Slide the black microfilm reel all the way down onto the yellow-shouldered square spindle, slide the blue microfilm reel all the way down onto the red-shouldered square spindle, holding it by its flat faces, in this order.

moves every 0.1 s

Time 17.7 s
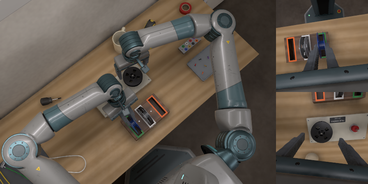C574 R493783357500600500411500454108e573728381 L492787303527592470425501434019e410716266

L488475510513485496500
L486486512514483496500
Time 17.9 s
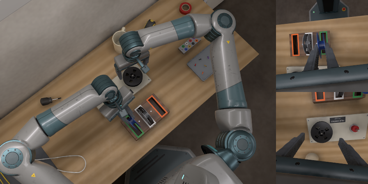C574 R493783357500600500411500454108e573728381 L490781305531593480431508428019e407713261

L486494513515482496500
L486498514515482496500
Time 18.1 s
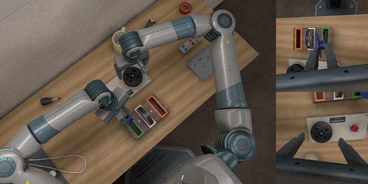C574 R493783357500600500411500454108e573728381 L489780306533594488437513424019e403712255

L485500514516482496500
L484502514517483495500
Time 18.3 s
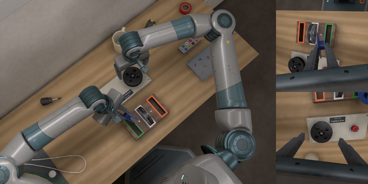C574 R493783357500600500411500454108e573728381 L486780309536593503447523418019e399712250

L484502514517484495500
L484503515518485494500
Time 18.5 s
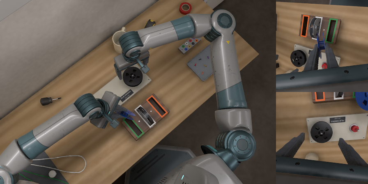C574 R493783357500600500411500454108e573728381 L483780312538591515456532416019e396714243

L484502515518486494500
L484503515519487493500
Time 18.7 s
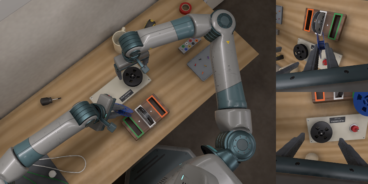C574 R493783357500600500411500454108e573728381 L480781314539588527463542417019e393716238

L484503515520488492500
L484504514520489492500e483527463
